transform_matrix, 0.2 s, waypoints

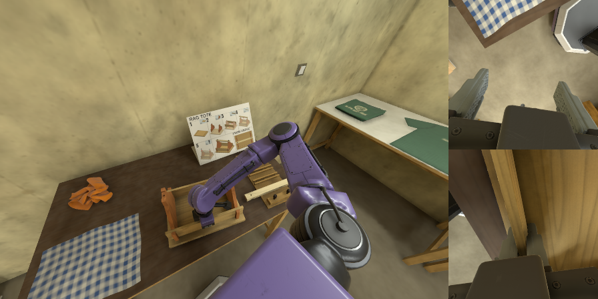R 352 -142 57, 0 0 -100, 95 -32 0, 14. L 330 400 299, 0 0 -100, -77 -64 0, 94. Base. Head -38 44. Camera 114 -50 725, 57 -44 -69, -61 -79 0
right matrix: 0.324 0.946 -0.003 0.352 0.946 -0.324 0.005 -0.142 0.004 -0.004 -1.000 0.057; gripper: 0.014
left matrix: 0.642 -0.767 0.002 0.330 -0.767 -0.642 0.004 0.400 -0.001 -0.004 -1.000 0.299; gripper: 0.094
base: 0.000 0.000 0.000
head: -0.661 0.768

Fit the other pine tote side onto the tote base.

right matrix: 0.327 0.945 -0.004 0.352 0.945 -0.327 0.004 -0.143 0.003 -0.005 -1.000 0.055; gripper: 0.040
left matrix: 0.641 -0.768 0.000 0.329 -0.768 -0.641 -0.005 0.401 0.004 0.003 -1.000 0.300
base: 0.000 0.000 0.001
